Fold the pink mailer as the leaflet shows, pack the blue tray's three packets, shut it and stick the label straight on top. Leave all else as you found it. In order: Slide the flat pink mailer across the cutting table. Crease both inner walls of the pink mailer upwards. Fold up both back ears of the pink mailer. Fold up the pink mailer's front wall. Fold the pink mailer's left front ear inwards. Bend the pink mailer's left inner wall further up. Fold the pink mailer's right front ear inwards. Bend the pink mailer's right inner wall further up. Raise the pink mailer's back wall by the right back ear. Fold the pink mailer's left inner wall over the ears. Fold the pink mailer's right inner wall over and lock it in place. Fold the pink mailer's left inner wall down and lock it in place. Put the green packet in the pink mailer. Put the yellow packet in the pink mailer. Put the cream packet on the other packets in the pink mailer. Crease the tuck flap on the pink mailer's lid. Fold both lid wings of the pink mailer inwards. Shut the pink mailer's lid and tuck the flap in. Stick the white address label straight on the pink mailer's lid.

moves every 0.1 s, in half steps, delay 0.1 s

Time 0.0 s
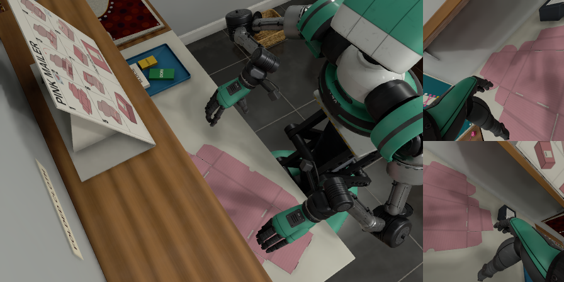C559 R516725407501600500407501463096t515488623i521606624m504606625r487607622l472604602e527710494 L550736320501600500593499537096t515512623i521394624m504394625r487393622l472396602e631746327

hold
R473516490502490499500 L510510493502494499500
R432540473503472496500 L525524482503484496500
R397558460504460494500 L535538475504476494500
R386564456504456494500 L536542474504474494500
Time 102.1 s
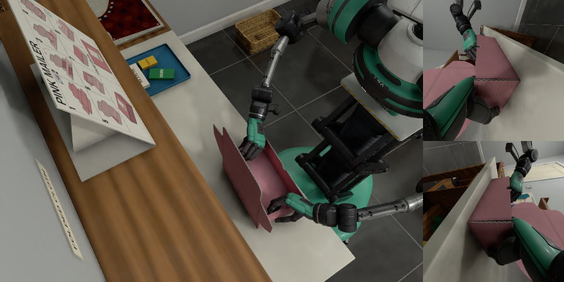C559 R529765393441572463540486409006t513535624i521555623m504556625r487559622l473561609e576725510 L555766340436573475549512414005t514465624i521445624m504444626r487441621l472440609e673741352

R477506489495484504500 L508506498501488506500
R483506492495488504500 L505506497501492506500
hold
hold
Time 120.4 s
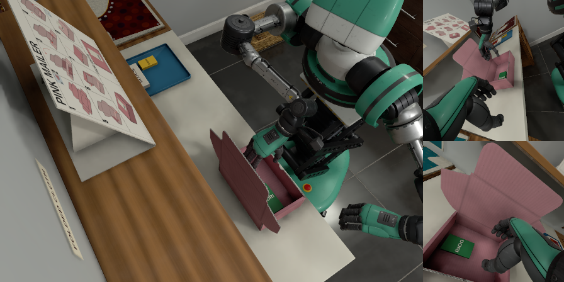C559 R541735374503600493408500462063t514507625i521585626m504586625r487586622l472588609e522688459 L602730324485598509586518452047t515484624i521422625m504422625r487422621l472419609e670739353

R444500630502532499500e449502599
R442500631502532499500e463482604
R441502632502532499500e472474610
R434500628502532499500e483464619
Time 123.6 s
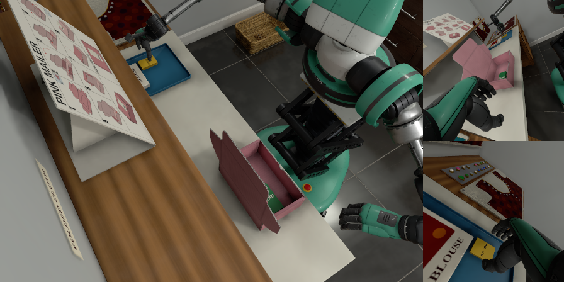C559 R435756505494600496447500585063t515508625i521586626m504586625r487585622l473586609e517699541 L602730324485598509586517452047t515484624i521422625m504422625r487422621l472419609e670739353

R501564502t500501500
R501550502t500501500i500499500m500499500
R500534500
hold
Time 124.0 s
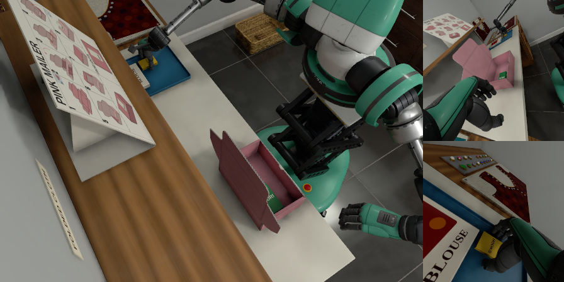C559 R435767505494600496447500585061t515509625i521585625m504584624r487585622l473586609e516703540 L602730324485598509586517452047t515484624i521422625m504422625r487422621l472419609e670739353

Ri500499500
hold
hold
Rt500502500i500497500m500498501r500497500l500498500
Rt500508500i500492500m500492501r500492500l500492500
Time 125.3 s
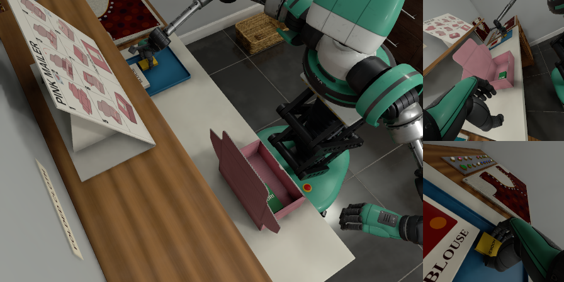C559 R436767505494600496447500585042t515516624i521572625m504574624r488571622l473571609e516703540 L602730324485598509586518452047t515484624i521422625m504422625r487422621l472419609e670739353

Rt501519497i499489498m500497500r500497499l500498500
Rt501518497r500497499
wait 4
R501508502
R501496502
R501478502
R501450502
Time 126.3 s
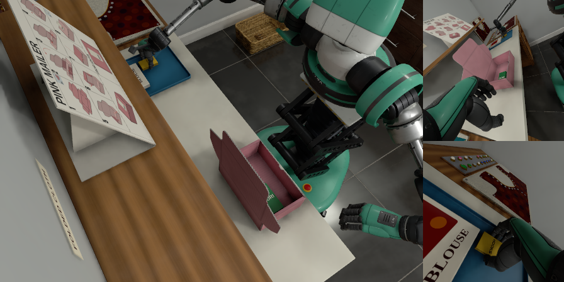C559 R436767505494600496447500585040t515518624i521572625m504573624r487572621l473569609e516703540 L602730324485598509586517452047t515484624i521422625m504422625r487422621l472419609e670739353

R500432500e505476506
R503450501
R500478500
hold
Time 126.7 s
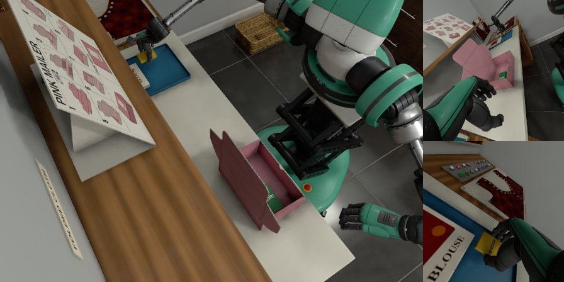C559 R436757505494600496447500585040t515518624i521572626m504573624r487572621l473569609e517700541 L602730324485598509586518452047t515484624i521422625m504422625r487422621l472419609e670739353

hold
hold
R505450496
R512408488500496500500
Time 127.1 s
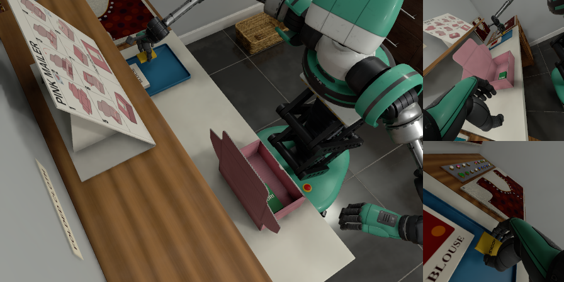C559 R436757505494600496447500585040t515518624i521572626m504573624r487572621l473569609e517699541 L602730324485598509586517452047t515484624i521422625m504422625r487422621l472419609e670739353

R538404462500488500500
R567440435502480499500
R587470412502474499500
R595488402500472500500t500517497r501498500e500492500
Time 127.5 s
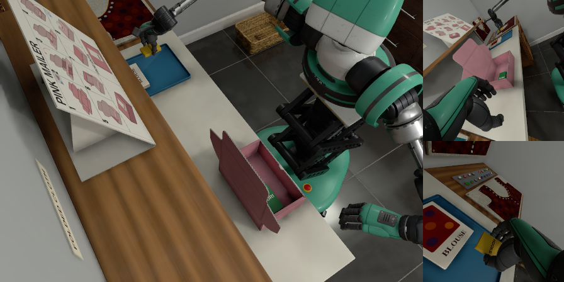C559 R445740496494600496439500579040t515518624i521572626m504573624r487572621l473569609e518697543 L602730324485598509586517452047t515484624i521422625m504422625r487422621l472419609e670739353

R598498398499470498500e497490493
R600498398499470498500e491490486
R600496398499470498500e485488474
R602498397499470498500e480484463
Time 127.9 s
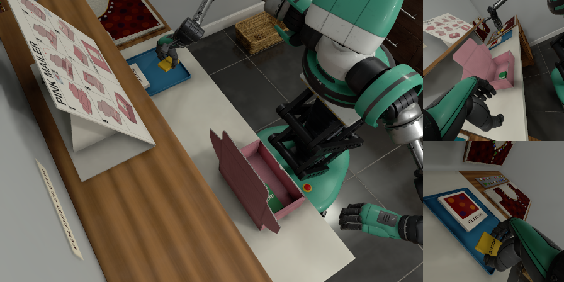C559 R464739476495600495424500565040t515518624i521572626m504573624r488572622l473569609e518695542 L602730324485598509586517452047t515484624i521422625m504422625r487422621l472419609e670739353

R602496397499470498500
R600498398499470498500
R600498398499468498500
R600498398502468499500e473478424
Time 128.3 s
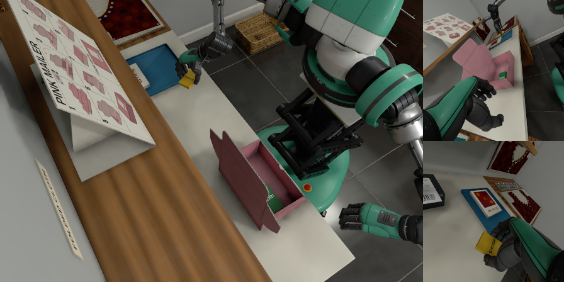C559 R484738455496600494413500548040t515518624i521572626m504573624r488572622l473569609e513692533 L602730324485598509586517452047t515484624i521422625m504422625r487422621l472419609e670739353

R600498398502470499500e476472412
R600496398499470498500e485460403
R600494398499470498500e493452401
R598494398499468498500e507442397
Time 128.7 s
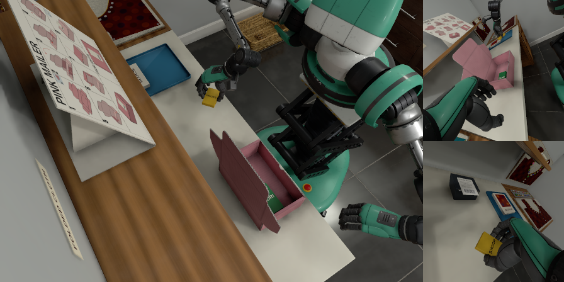C559 R504738435498600494404500529040t515518624i521572626m504573624r488572622l473569609e509687516 L602730324485598509586517452047t515484624i521422625m504422625r487422621l472419609e670739353

R593496397499466498500e510458396
R586500391499462498500e513478397
R572500382500454500500e514494403
R563498375498446501500e518498412
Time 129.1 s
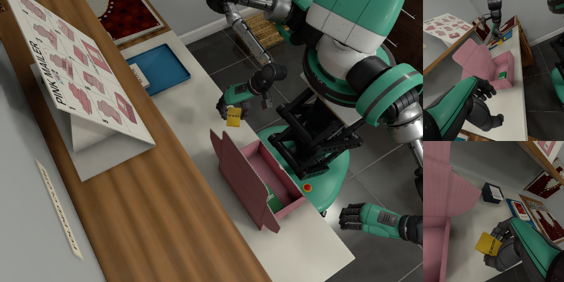C559 R522737413500600494400500504040t515518624i521572626m504573624r488572622l473569609e511678494 L602730324485598509586517452047t515484624i521422625m504422625r487422621l472419609e670739353

R554498371497440499500e520506420
R547500370497438499500e517522428 Le500498500
R537520381497442499500
R528538400498450501500
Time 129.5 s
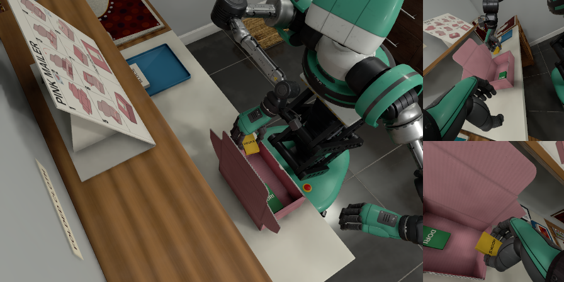C559 R533738387503600494407501464040t515518624i521572626m504573624r488572622l473569609e515679476 L602730324485598509586517452047t515484624i521422625m504422625r487422621l472419609e670739353

R514532440498468501500
hold
R497500499
hold
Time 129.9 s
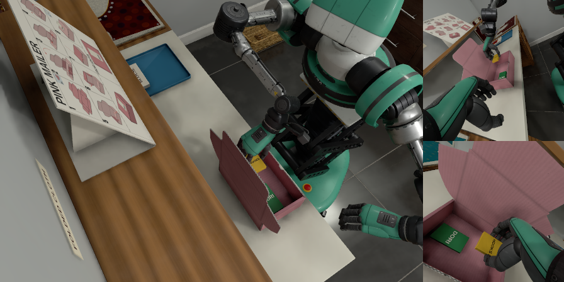C559 R536743377504600495415500447040t515518624i521572626m504573624r488572622l473569609e516685469 L602730324485598509586517452047t515484624i521422625m504422625r487422621l472419609e670739353

hold
hold
hold
R498500501
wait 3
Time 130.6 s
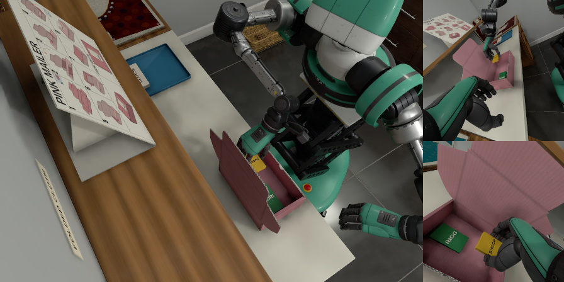C559 R536743377504600494415500448040t515518624i521572626m504573624r488572622l473569609e516685469 L602730324485598509586517452047t515484624i521422625m504422625r487422621l472419609e670739353

R498538501
R498578501e495532494
R499604503e498542486
R499598503e498540487
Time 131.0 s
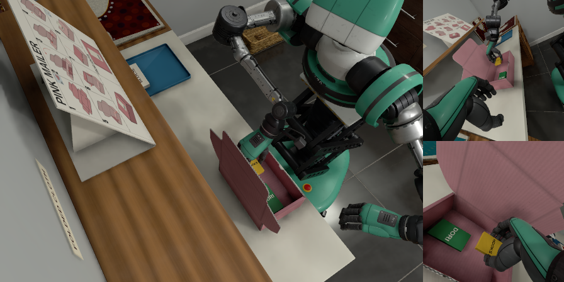C559 R536753377504600494415500448040t515518624i521572626m504573624r488572622l473569609e516688468 L602730324485598509586517452047t515484624i521422625m504422625r487422621l472419609e670739353

R499578503e499536489
R501554502e499526494
R500528500
hold
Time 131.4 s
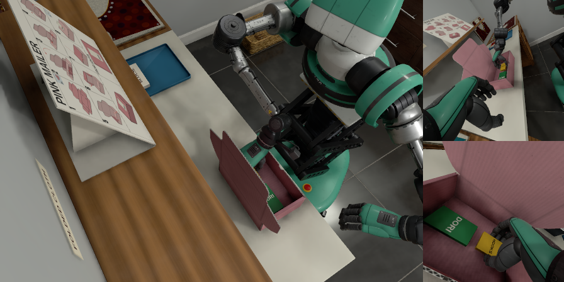C559 R536767377504600494415500447040t515518624i521572626m504573624r488572622l473569609e516695466 L602730324485598509586517452047t515484624i521422625m504422625r487422621l472419609e670739353

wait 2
R501500502t500513498i501491498r500498499
R501498502t500504500i500497500m500499500r500499500
R501496502t500499500i500501500m500501500r500501500l500501500
R498492501t500499500i499502500m500502500r500502500l500502500
R498480501t500499500i500502500m500502500r500502500l500503500
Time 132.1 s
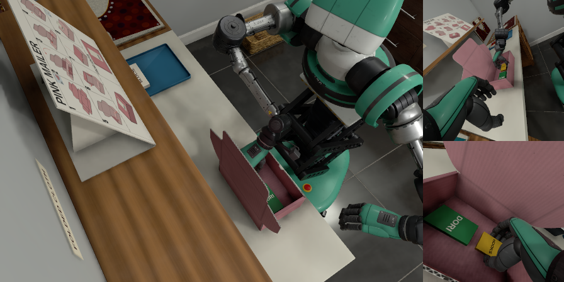C559 R536767377504600494415500448042t515516624i521573626m504573624r488573622l473569609e516696466 L602730324485598509586517452047t515484624i521422625m504422625r487422621l472419609e670739353

R500464500t500498500i500502500m500503500r500503500l500503500
R500424500t500495500i500506500m500506500r500507500l500507500
R500386500t500491500i500512500m500511501r500512500l500517500e501448517
R500364500t500487500i500516500m500515501r500515500l500517499e507432519
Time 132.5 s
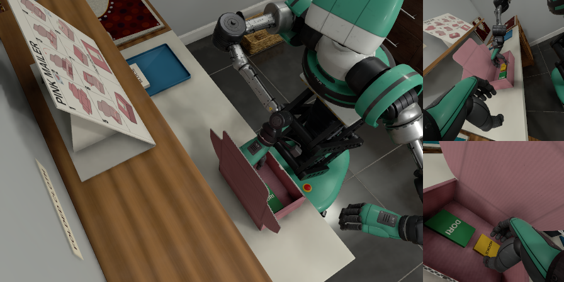C559 R536760377504600494415500448049t514513624i521577626m504577624r487577622l473574610e515693467 L602730324485598509586517452047t515484624i521422625m504422625r487422621l472419609e670739353

R500370509500504500500t501484500i500517500m500517501r500516500l500515496
R484414550498518501500r500512500l500511496
R467464595498534501500
R457494624496544500500t500499500e470488587
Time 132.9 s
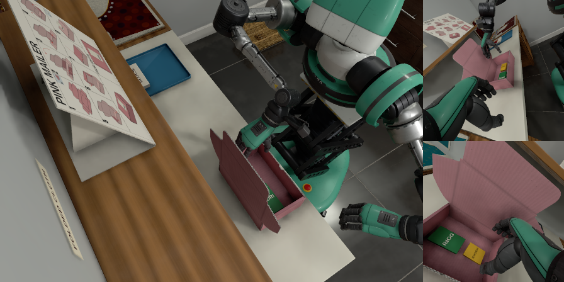C559 R535736381503600493412499452085t515496625i521597626m504597626r487596622l473593608e516681473 L602730324485598509586518452047t515484624i521422625m504422625r487422621l472419609e670739353

R455498630496546500500l499503499e476488595
R452500627496546502500e481494595
R445502623498546501500e487500595
R433506616498546501500
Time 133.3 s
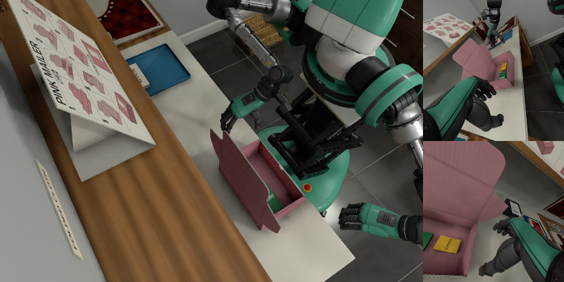C559 R525735405500599489402498480088t515495625i521598626m503598626r487598622l472599605e511679491 L602730324485598509586518452047t515484624i521422625m504422625r487422621l472419609e670739353

R421508608498544501500
R408512596498540501500
R400516589498538501500e504526584
R395518583498536501500e510522577
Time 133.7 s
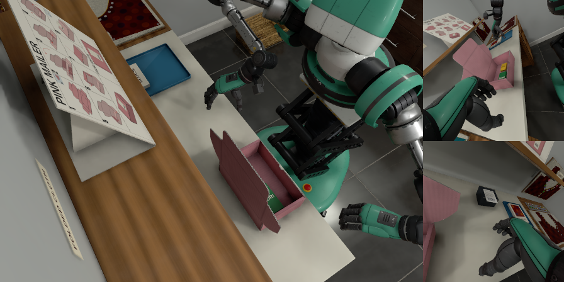C559 R510736427496599487401497510088t515495625i521598626m503598626r487598622l472599605e509683511 L602730324485598509586518452047t515484624i521422625m504422625r487422621l472419609e670739353

R393518577498536501500e511520570
R394518575496536502500e512522558
R393518577497536504500e514524553
R393518577497534504500e513522541
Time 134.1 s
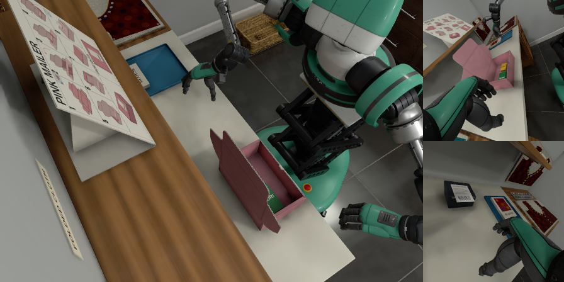C559 R489739442492599487406497534088t515495625i521598626m503598626r487598622l472599605e511687526 L602730324485598509586518452047t515484624i521422625m504422625r487422621l472419609e670739353

R393516577499534503500e511522537
R394516575498536501500e508516527
R394516575496536502500e505514515
R394516575497534504500e502512510
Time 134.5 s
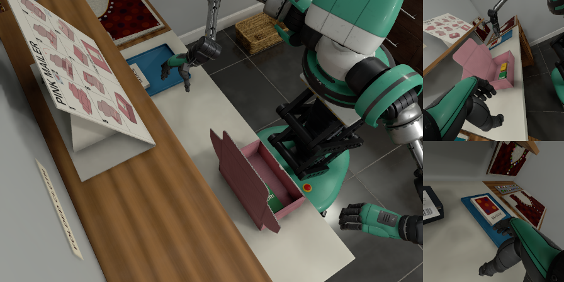C559 R467743458488599488417497556088t515495625i521598626m503598626r487598622l472599605e513692533 L602730324485598509586517452047t515484624i521422625m504422625r487422621l472419609e670739353

R395518576497534504500e498512501
R394518575496536502500e492510488
R391516569496534502500e489504476
R387524551499530503500
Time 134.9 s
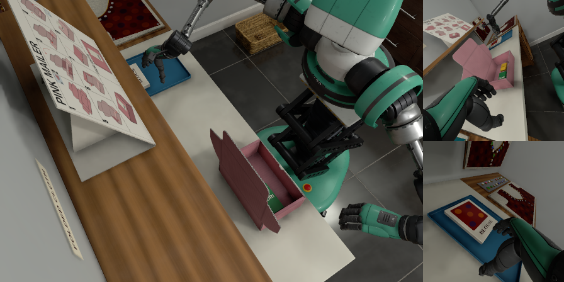C559 R445746473485598489433498574088t515495625i521598626m503598626r487598622l472599605e513694534 L602730324485598509586517452047t515484624i521422625m504422625r487422621l472419609e670740353

R382528527499522503500
R389538495499514503500
R397538469
R427530466
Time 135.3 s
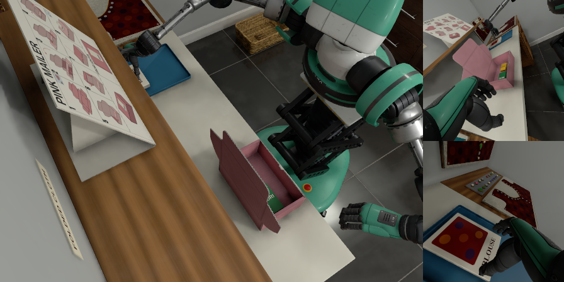C559 R423752481483598490447499584088t515495625i521598626m503598626r487598622l472599605e508696521 L602730324485598509586517452047t515484624i521422625m504422625r487422621l472419609e670739353

R466514479
R492502493
hold
hold
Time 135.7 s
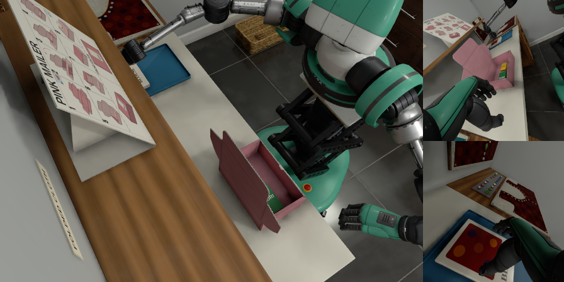C559 R413756477482598490447499585088t515495625i521598626m503598626r487598622l472599605e506700508 L602730324485598509586517452047t515484624i521422625m504422625r487422621l472419609e670739353

hold
hold
R501498497
hold
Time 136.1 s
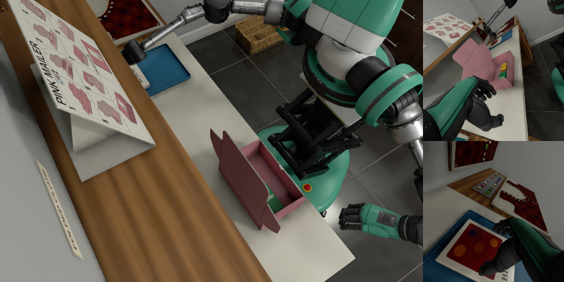C559 R413756476482598490447498585088t515495625i521598626m503598626r487598622l472599605e506700508 L602730324485598509586517452047t515484624i521422625m504422625r487422621l472419609e670739353

hold
R502500499
hold
hold
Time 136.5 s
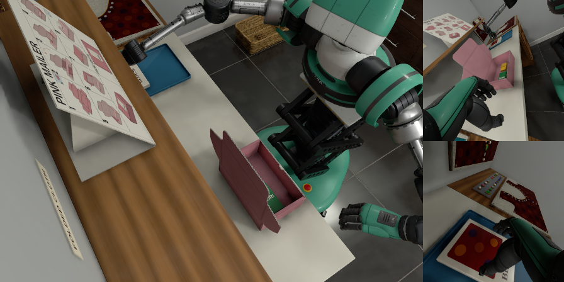C559 R413756476482598490447498585088t515495625i521598626m503598626r487598622l472599605e506700508 L602730324485598509586517452047t515484624i521422625m504422625r487422621l472419609e670739353

Ri500501500
Rt500495499i500507498m500503499r500501499
Rt500485495i500516493m500513495r500508497l500503499
Rt499476489i500523487m501518492r500514494l499511493
Rt502475484i500521486m501525486r500525488l498518486
Rt499484488i500514490r500524486l498519484
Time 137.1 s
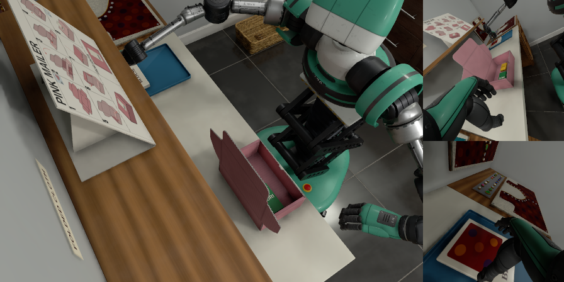C559 R413756476482598490447498585096t515481620i521614619m504610621r487606619l472602604e506700508 L602730324485598509586517452047t515484624i521422625m504422625r487422621l472419609e670739353

Rt499493493i500509493m500512492l498517484
Rt499497496m500506495r500507494
Rm500503498
R500502500l499502497
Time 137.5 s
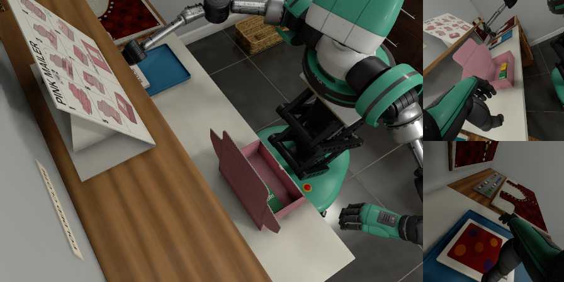C559 R413756476482598490447498585096t515464607i521629608m504629609r487630605l470623586e506700508 L602730324485598509586517452047t515484624i521422625m504422625r487422621l472419609e670739353

R503516501
R504532500
R504540500e499510498
R502540499e500510496
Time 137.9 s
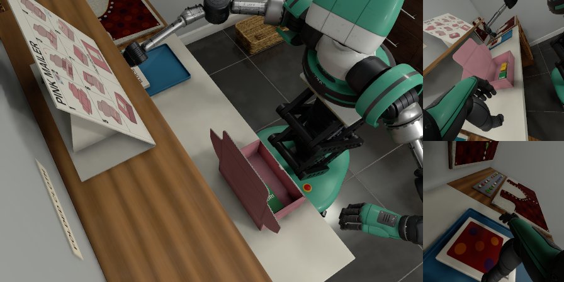C559 R414759476482598490447498585096t515463606i521630607m504630608r487631604l470623586e506701508 L602730324485598509586517452047t515484624i521422625m504422625r487422621l472419609e670739353

R500538500e499512494
R500534500
R500520500
hold
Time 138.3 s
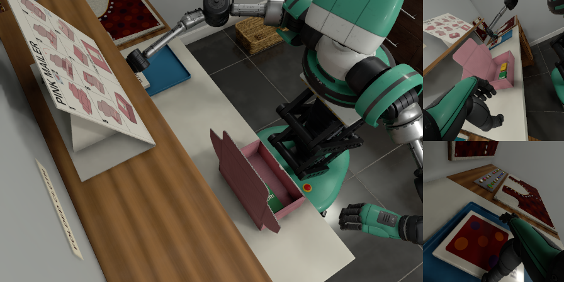C559 R414767476482598490447498585096t515463606i521630607m504630608r487631604l470623586e506704507 L602730324485598509586517452047t515484624i521422625m504422625r487422621l472419609e670739353

R501500502
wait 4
R501498502
hold
hold
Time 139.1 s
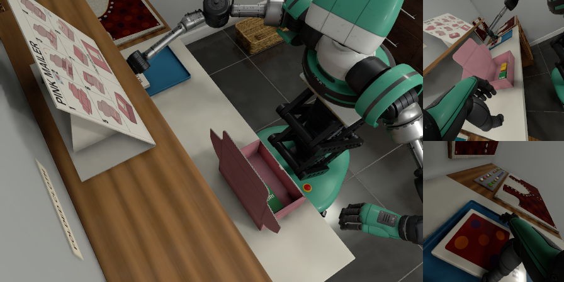C559 R414768476482598490447498585096t515463606i521630607m504630608r487631604l470623586e506704507 L602730324485598509586517452047t515484624i521422625m504422625r487422621l472419609e670739353

hold
Rt500503503i500496503m500496503r500497503l501496505
Rt500509508i500490508m500490508r500491508l502491509
Rt500512510i500488510m500488510r500489510l502488511
Rt500510508i500488509m500488509r500488509l501488509
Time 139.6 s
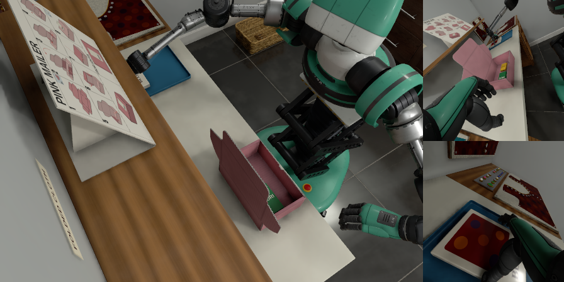C559 R414768476481598490447498585096t515469611i521623612m504624614r487625610l472615594e506704507 L602730324485598509586517452047t515484624i521422625m504422625r487422621l472419609e670739353

Rt500501502i500487508m500487508r500487508l500495504
Rt500499498i500497501m500499499r500498501l499502499
Rt499502500i500498500r500499500
Rt500508503i500496501m500499499l499501499
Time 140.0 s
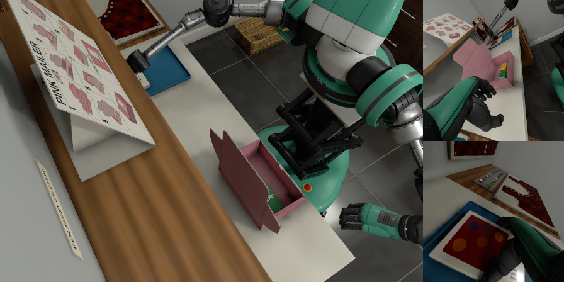C559 R414768476481598491447498585096t515470613i521616618m504616620r487616616l473609599e506704507 L602730324485598509586517452047t515484624i521422625m504422625r487422621l472419609e670739353

R500502500t500509505i500497502m500496502l499498501
Rt499507504
Ri500496502r500498501
R500502500t497504501i500494503m500495502r501497501
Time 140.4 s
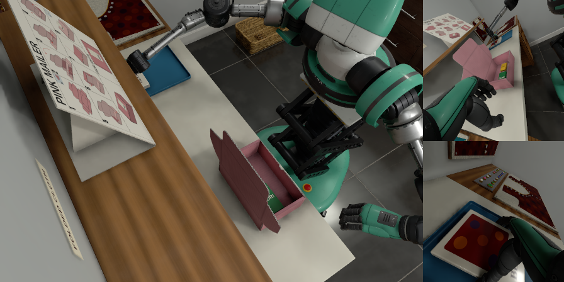C559 R414768476481598491447498585096t517476616i521618618m504617619r487617616l473608600e506704507 L602730324485598509586518452047t515484624i521422625m504422625r487422621l472419609e670739353

R501500502t497504501i500493503m500494502r501496502
R499498503
R499494503t496505502i500492504m500493502r500495502l499501499
R500484500
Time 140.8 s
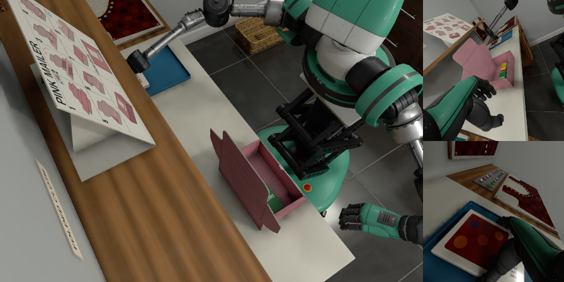C559 R414768476482598491447498585096t517477617i521617618m504617620r487617616l473607600e506704507 L602730324485598509586517452047t515484624i521422625m504422625r487422621l472419609e670739353

R500468500t495506502i500491504m500493502r501494502
R500444500
R500432500t496508503i500490504m501492502r501494502
R502450499
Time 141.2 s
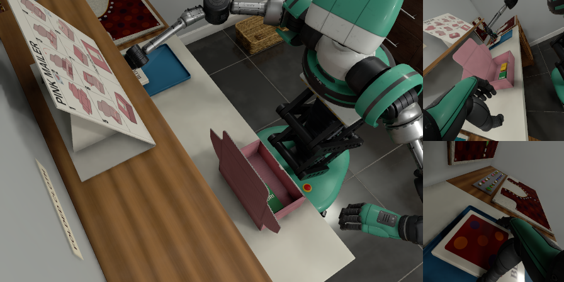C559 R414760476481598490447498585096t515477617i521617618m504616620r487616616l473607600e506701508 L602730324485598509586517452047t515484624i521422625m504422625r487422621l472419609e670739353

R501480502t497510504r501494503l499502498
Rt498512504i500490503
Rt499513504r501493503
Rt499515505m500492502r500492503
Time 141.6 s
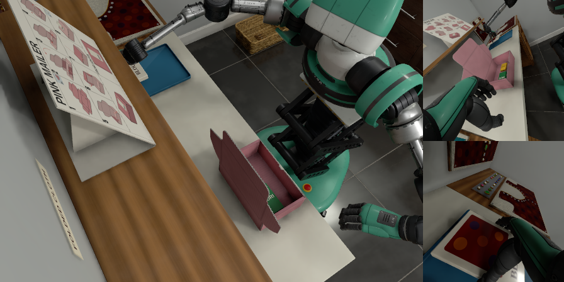C559 R414756476482598490447498585096t515476617i521615619m505615620r488615617l473607601e506699509 L602730324485598509586517452047t515484624i521422625m504422625r487422621l472419609e670739353

R527486510t498515505i499489504r500491503
R565468525e518470584
R598454529500496500500
R613456515500490500500
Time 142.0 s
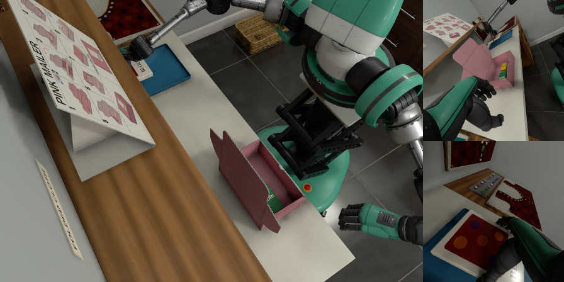C559 R421752479481598490447498585096t516477617i521615618m504615621r487615617l473606601e507697516 L601730324485598509586517452047t515484624i521422625m504422625r487422621l472419609e670739353

R618466487500484500500
R618476455500478500500
R617484434500472500500e515494531
R617486425500468500500t496515505i500490504m501491502r501491503l498504498e509490515
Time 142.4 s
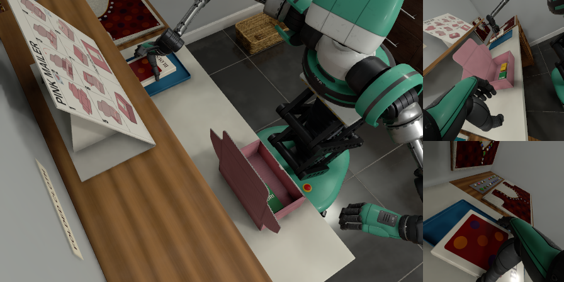C559 R444746475481597488437497577096t516477617i521615618m504615621r487615617l473606601e513694534 L602730324485598509586517452047t515484624i521422625m504422625r487422621l472419609e670739353

R619488424503468501500e503488501
R620484421501468502500m501492502l499500500
R620490421501468502500
R620488421500468500500
